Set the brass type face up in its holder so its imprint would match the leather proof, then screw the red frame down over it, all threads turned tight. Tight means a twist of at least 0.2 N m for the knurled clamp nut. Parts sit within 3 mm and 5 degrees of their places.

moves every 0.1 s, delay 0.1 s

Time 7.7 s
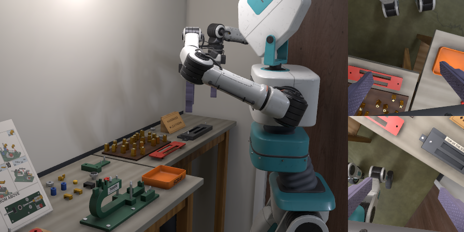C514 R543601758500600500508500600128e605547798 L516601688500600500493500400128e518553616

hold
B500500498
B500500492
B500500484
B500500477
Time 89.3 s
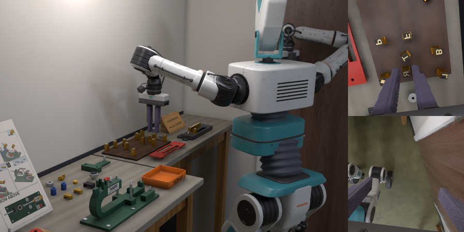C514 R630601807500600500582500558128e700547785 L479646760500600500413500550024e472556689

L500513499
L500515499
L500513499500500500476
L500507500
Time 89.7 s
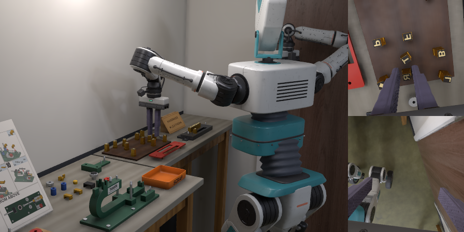C514 R630601807500600500582500558128e700547785 L479650760500600500413500550024e472558689

hold
hold
L500499500
L500493500
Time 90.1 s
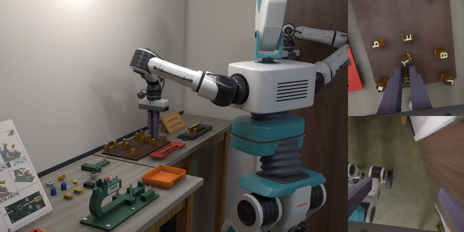C514 R630601807500600500582500558128e700547785 L479653760500600500413500550014e472559690

L500484500
L500474501
L502470501500503500500e505485497
L507477505500513500500e505488502
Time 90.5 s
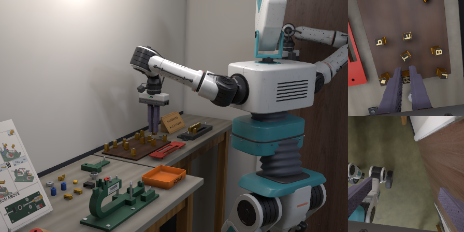C514 R630601807500600500582500558128e700547785 L479644760500600500414500550014e472557688

L514488509499524500500
L521496513499536500500
L526500516500546500500
L528500518501549500500
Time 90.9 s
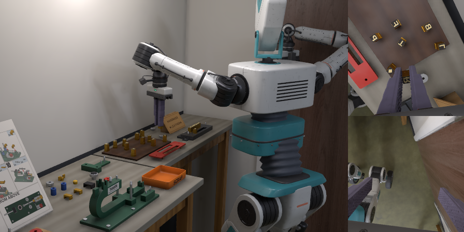C514 R630601807500600500582500558128e700547785 L486639764500600499444501583014e474554692

L528500518501550500500
L528500518500551500500
L528500518500551500500e508502523
L529500518500550499500e509502522
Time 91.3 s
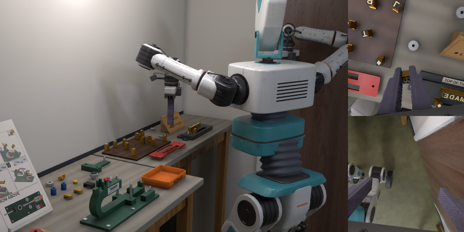C514 R630601807500600500582500558128e700547785 L499640773499600499518501598014e476556702

L529500518501550499500e509504522
L528500517501551500500
L528500517501551500500
L529500517500550500500
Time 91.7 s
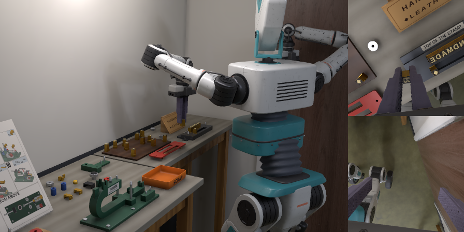C514 R630601807500600500582500558128e700547785 L512640780500600500583500556014e481557712

L528500518500550500500
L526500517500548500500
L524500515500543500500
L520501512500534500500
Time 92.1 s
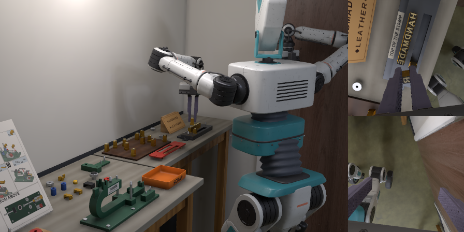C514 R630601807500600500582500558128e700547785 L524640788500600500599500485014e486561722

L514503509500525499500
L507506505501514499500e505501506
L503509502501505500500e502500502
L501512500e500505502
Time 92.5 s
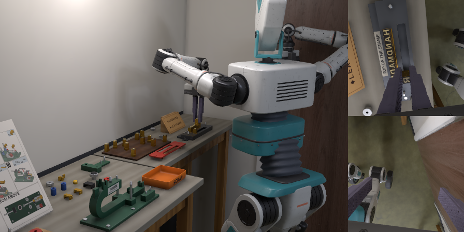C514 R630601807500600500582500558128e700547785 L529642791500600500589500455014e490563728

L500514500500500500500
L499513500
L499511500
L500506500
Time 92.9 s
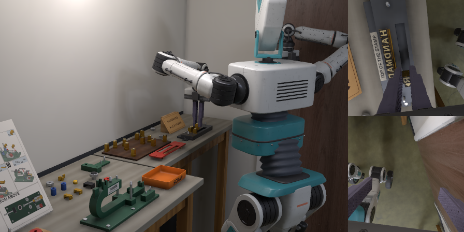C514 R630601807500600500582500558128e700547785 L529647792500600500589500454014e490565728

hold
hold
L500500499
L500502498499500500500
L500505499
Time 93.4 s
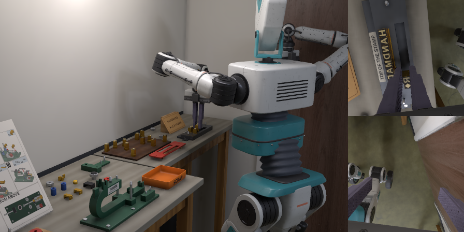C514 R630601807500600500582500558128e700547785 L529649791500600500589500454014e490566729

L500507499
L499508498
L498507496
L498504497
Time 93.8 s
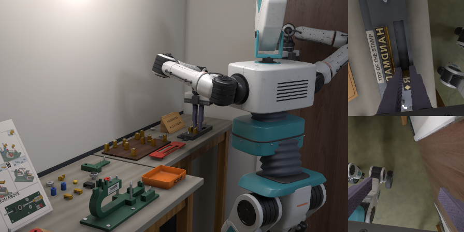C514 R630601807500600500582500558128e700547785 L529652790500600500589500454014e490568729

hold
hold
L500501500500500500510
L500501500500500500505
hold
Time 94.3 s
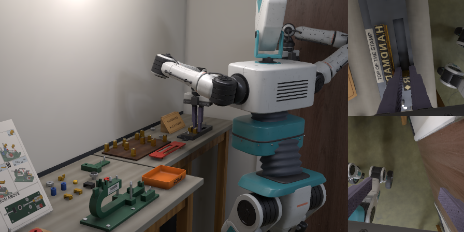C514 R630601807500600500582500558128e700547785 L529652790500600500589500455016e489568728

L500500500
hold
hold
L500495500
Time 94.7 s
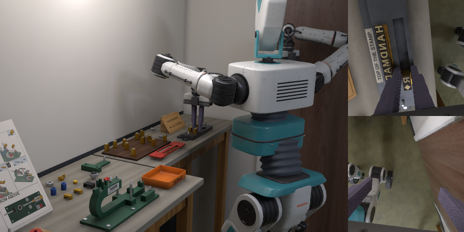C514 R630601807500600500582500558128e700547785 L528652790500600500589500455019e489568728

L500487500
L497481498500502500505
L492478494500504500500
L482483487500509500500
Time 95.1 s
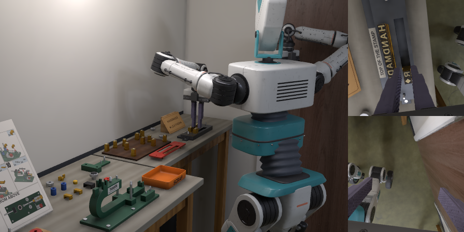C514 R630601807500600500582500558128e700547785 L528646789500600500588500453019e489566727

L468492478499515500500
L457499470499520500500
L451501466499523501500
L449501464499525501500e476502453
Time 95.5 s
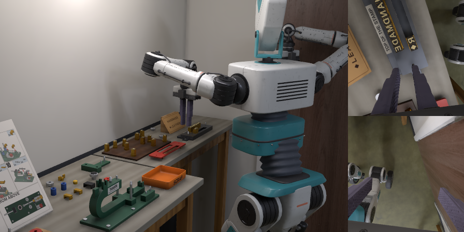C514 R630601807500600500582500558128e700547785 L512643778500600500573500432024e480564715

L449501463499525500500e480502452
L449500464499525500500
L449500464499525501500
L448501464500525501500
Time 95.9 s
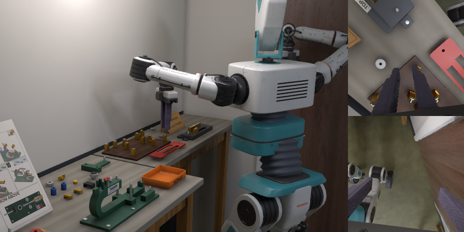C514 R630601807500600500582500558128e700547785 L489643762499600500542500409024e471566693

L449501464500526501500
L449500464499526501500
L449500464499525501500e501504463
L448501465499525502500
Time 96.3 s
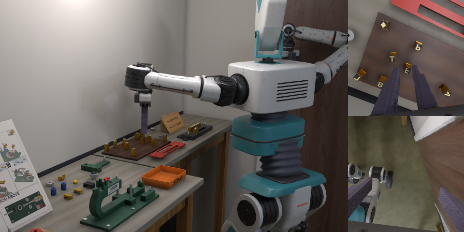C514 R630601807500600500582500558128e700547785 L466643746499600500505500400024e468571673

L449500465500525502500
L450500465500525501500
L452501466499524501500
L459501471499520501500
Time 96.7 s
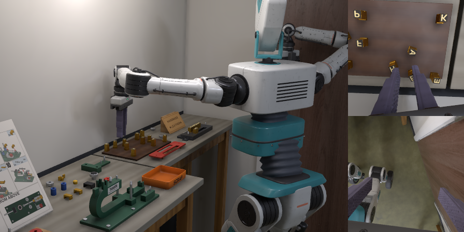C514 R630601806500600500582500558128e700547785 L444643730498600502467501405024e469574659

L468501478500516501500
L479503486500511501500
L489507493499506501500
L496507498
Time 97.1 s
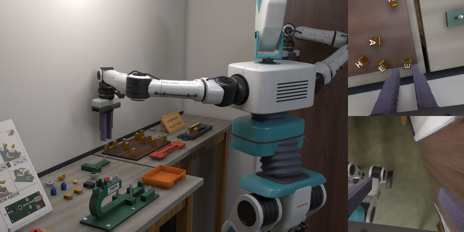C514 R630601806500600500582500558128e700547785 L431645721498600502448501414024e470576654

hold
hold
hold
L501507501501499500500
L501513501
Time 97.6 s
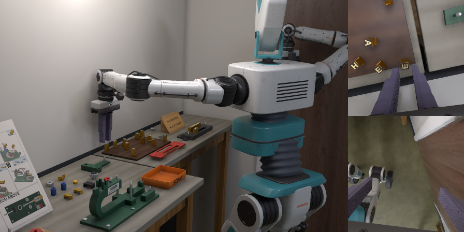C514 R630601807500600500582500558128e700547785 L431646721497600501447500415024e470576655

L500515500500498500500
L500513500500498501476
L501508500
L501502499500500500500
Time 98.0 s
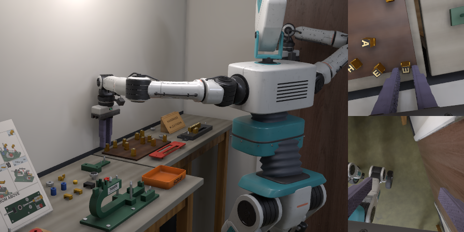C514 R630601807500600500582500558128e700547785 L431652721497600502449500414024e470578654

L500500500
hold
hold
L500498500e500496501
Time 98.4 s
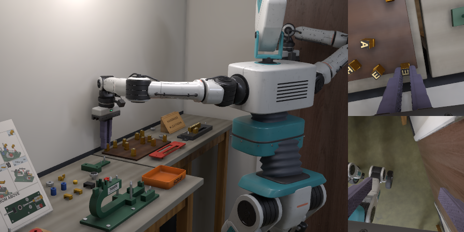C514 R630601807500600500582500558128e700547785 L431653721497600502450500414014e470578654

L500492500
L500483501
L501474501
L504469503500502500500
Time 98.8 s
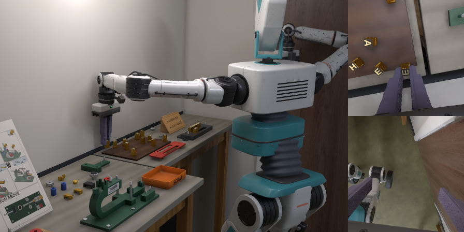C514 R630601807500600500582500558128e700547785 L431648721496600502449500414014e470576654

L515478510500507500500
L527490519500511500500
L537497528499516500500
L545499534499520499500e496494519
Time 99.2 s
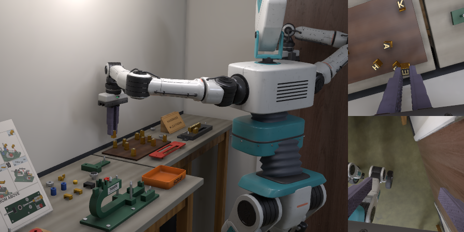C514 R630601806500600500582500558128e700547785 L440639727496600503439500421014e470575655

L549500536500521499500e496492523
L550500537501521499500e497491524
L550500536500522499500
L549500536500522499500
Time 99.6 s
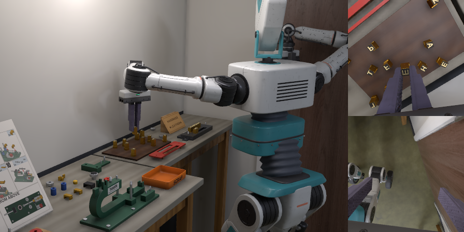C514 R630601806500600500582500558128e700547785 L462639743498600503416500445014e468571665

L549500537501521500500
L549500536501521500500
L550500536500522499500e505492542
L550500537500522499500e509491546
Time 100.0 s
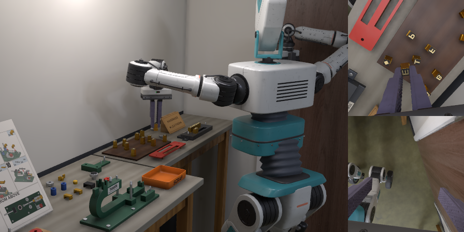C514 R630601807500600500582500558128e700547785 L484640760499600503403499476014e468569681

L549499537500521500500
L549500536500521500500
L548500536501521499500
L548500536501521499500
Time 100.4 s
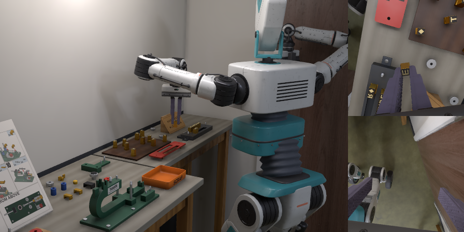C514 R630601807500600500582500558128e700547785 L506640776500600503400500509014e474566703

L546500534501520500500
L543500531501519500500e527500539
L534501525501515500500e523499529
L525502519501511500500e518501521
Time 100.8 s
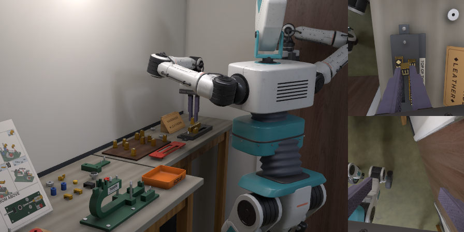C514 R630601807500600500582500558128e700547785 L526640791501600503408500539014e485567723

L513506510
L504510503500502499500
L500513500
L499513500
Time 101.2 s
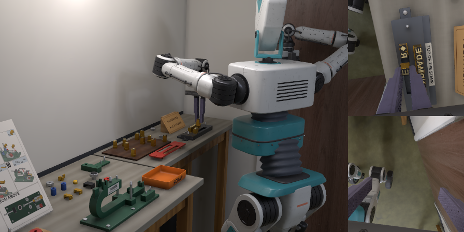C514 R630601807500600500582500558128e700547785 L531643794502600503411501546014e490568729

L500512500
L500511500
L500506500
hold
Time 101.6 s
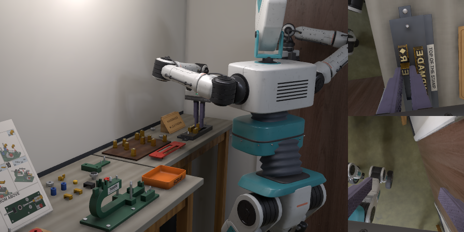C514 R630601807500600500582500558128e700547785 L531648795502600503411501546014e490571729

L500500500
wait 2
L499500499500500501500
L499501498
L499505499
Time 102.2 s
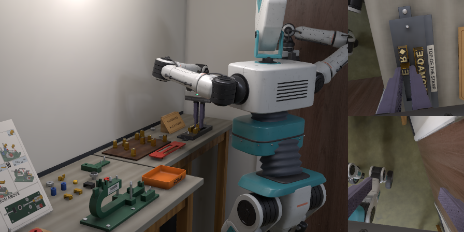C514 R630601807500600500582500558128e700547785 L531649794501600503411500546014e490572729

L499508499
L499508498
L497507496
L498504497
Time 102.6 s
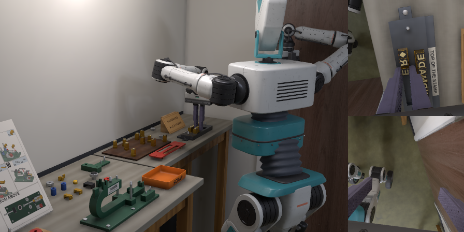C514 R630601807500600500582500558128e700547785 L530652794501600503411500546014e489573729

hold
hold
L499501500500500500510
L499501500500500500505
hold
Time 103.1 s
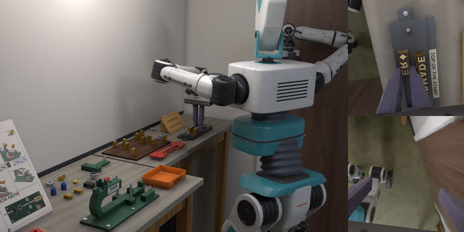C514 R630601807500600500582500558128e700547785 L530652793502600503411500546014e489573728

L499500500500500501500
L499499500
L501493500
L500485500500499500505
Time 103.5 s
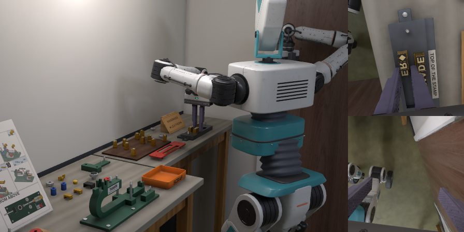C514 R630601807500600500582500558128e700547785 L530652793501600503411499546019e488573728

L498479498500496500500
L494478495500492500500
L484486490500481500500
L475496484500469500500e486492481
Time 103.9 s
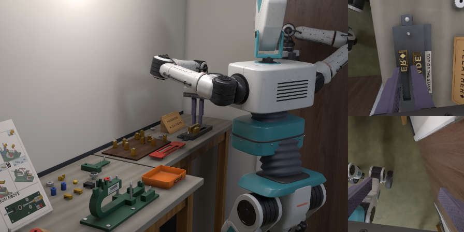C514 R630601807500600500582500558128e700547785 L528643791500600504407499536024e488569727

L467500479499459500500e482493474
L462500476499453499500e481494470
L460500474499450499500
L460501474499449500500
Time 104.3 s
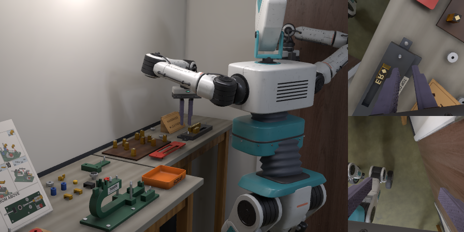C514 R630601807500600500582500558128e700547785 L512643782499600503404500472024e480566715

L460501474499449500500
L460501474499449500500
L460500474500450500500e489497467
L460500474500450500500e491497468
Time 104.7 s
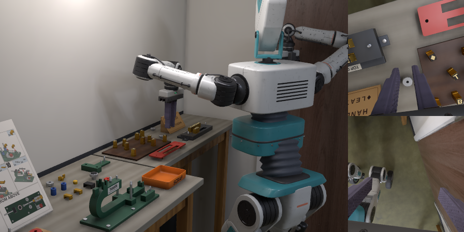C514 R630601807500600500582500558128e700547785 L497643771498600501444500417024e473566701

L461500474500449499500e492501468
L460501474500449499500e494502470
L460501474499450500500
L461500475500450500500
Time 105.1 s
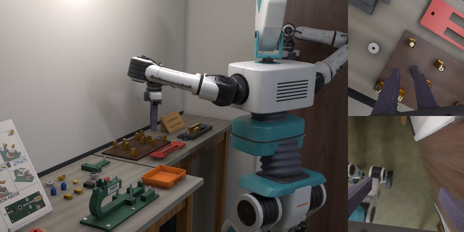C514 R630601807500600500582500558128e700547785 L476644758499600500529500404024e469566686

L461500475500449500500
L461501475500450500500
L464501477500455500500e500501480
L469501480500461500500
